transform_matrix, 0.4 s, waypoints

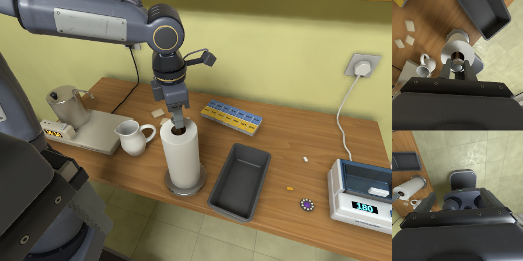R 369 75 485, 0 0 -100, 0 -100 0, 110. L 272 460 280, 0 0 -100, 60 -80 0, 30. Camera 484 99 675, -28 62 -73, 93 36 -5
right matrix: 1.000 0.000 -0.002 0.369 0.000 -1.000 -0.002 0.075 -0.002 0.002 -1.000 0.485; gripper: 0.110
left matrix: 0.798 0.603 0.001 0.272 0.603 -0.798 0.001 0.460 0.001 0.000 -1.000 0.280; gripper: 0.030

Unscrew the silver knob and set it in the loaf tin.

right matrix: 1.000 0.000 -0.001 0.370 0.000 -1.000 -0.001 0.075 -0.001 0.001 -1.000 0.485
left matrix: 0.038 0.999 -0.002 0.273 0.999 -0.038 -0.001 0.460 -0.001 -0.002 -1.000 0.281; gripper: 0.023
